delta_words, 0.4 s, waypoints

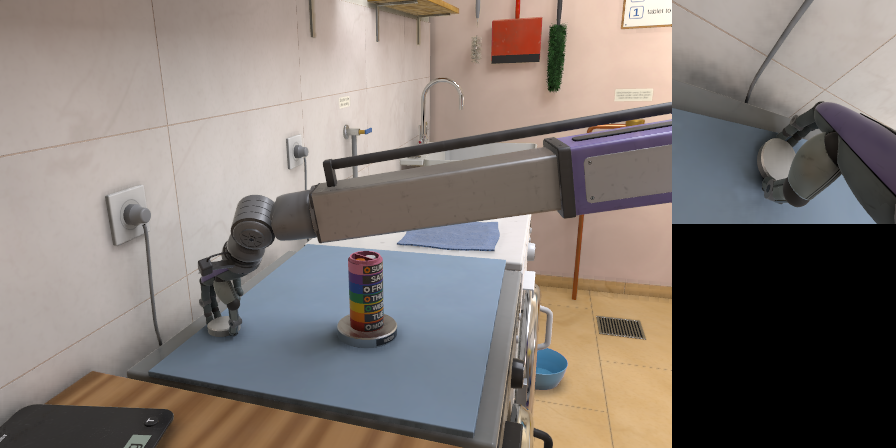R -219 430 871, 0 100 0, -68 1 73, 50, tips 15 13 122, 24 77 123, 6 79 123, -8 31 75, -17 31 66. Base. Camera 1307, -1 28 96, 100 4 0

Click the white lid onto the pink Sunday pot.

R right 17 up 27 near 2 close 15t502523495i498484498m500490498r500498494l501499493 B500500500
